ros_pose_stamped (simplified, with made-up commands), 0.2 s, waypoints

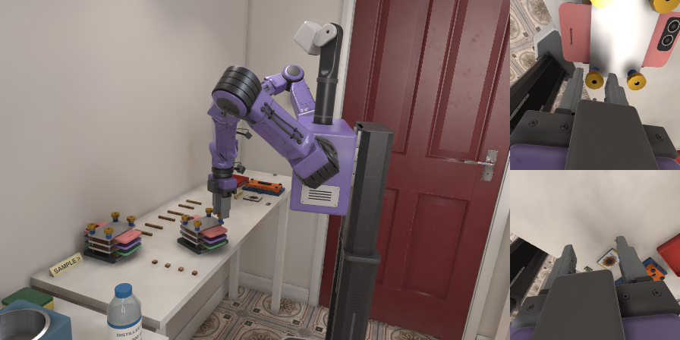R 402 -240 167, 0 0 -100, 61 -79 0, 60. L 347 97 107, 0 0 -100, 74 -68 0, 34. Base. Camera 123 1192 566, 11 -96 -27, -99 -13 6
right_pose: {position: {x: 0.4019, y: -0.2396, z: 0.1672}, orientation: {x: 0.947, y: 0.321, z: 0.001, w: 0.000}}
right_gripper: {position: 0.0595}
left_pose: {position: {x: 0.3474, y: 0.0970, z: 0.1071}, orientation: {x: -0.915, y: -0.403, z: 0.001, w: 0.002}}
left_gripper: {position: 0.0336}
base: {forward: 0.0000, left: 0.0000, turn_left: 0.000}

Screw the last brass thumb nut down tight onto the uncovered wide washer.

right_pose: {position: {x: 0.4017, y: -0.2399, z: 0.1672}, orientation: {x: 0.947, y: 0.321, z: 0.001, w: 0.000}}
left_pose: {position: {x: 0.3475, y: 0.0970, z: 0.1070}, orientation: {x: -0.978, y: -0.208, z: 0.001, w: 0.002}}
left_gripper: {position: 0.0196}
